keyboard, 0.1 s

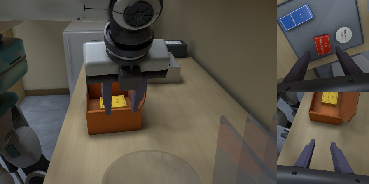R -35 238 451, -11 85 52, 98 0 21, 44. L -115 292 1434, 1 100 9, -99 0 12, 71. Base. Camera 401, 0 41 91, 100 0 0

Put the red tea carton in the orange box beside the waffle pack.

L> f2 w1
